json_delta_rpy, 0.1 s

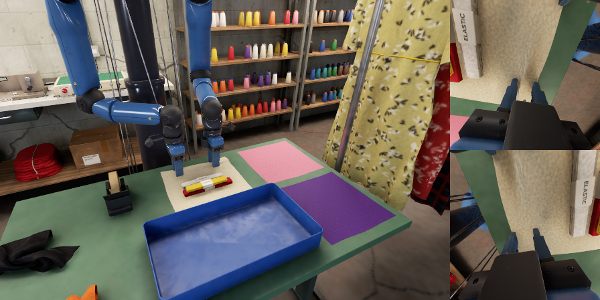R 279 20 13, 0 1 -100, 100 0 0, 34. L 282 169 13, 0 0 -100, -100 0 0, 31. Base. Camera 1084 -148 548, -79 36 -49, 42 91 -1

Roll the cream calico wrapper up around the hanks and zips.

{"right": {"position": {"x": 1.0, "y": 0.1, "z": 0.0}, "grip": 0.31}, "left": {"position": {"x": 0.9, "y": 0.1, "z": 0.0}, "grip": 0.28}}
